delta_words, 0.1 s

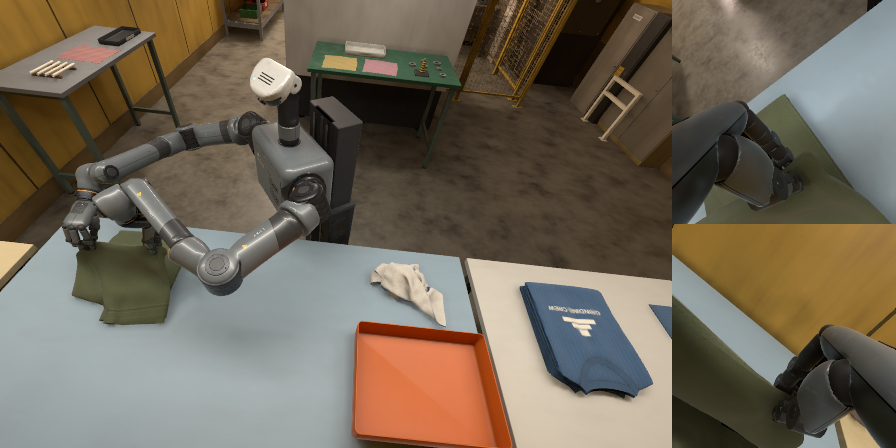R -705 807 591, -2 93 -37, -2 -37 -93, 2, tips 11 32 123, 24 49 125, 6 52 127, -13 50 122. L -511 805 590, -1 93 -38, -2 -38 -93, 3, tips 20 -33 124, 24 -54 126, 6 -52 124, -13 -48 120. Base. Camera 959, 6 74 67, 100 -8 0

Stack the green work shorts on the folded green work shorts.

R down 1 away 2 close 2t511542479i498477487m500483491r501497499 L down 1 away 2 tipaway 0 close 3t502459479i498528486m500512494r501503499 B500500500
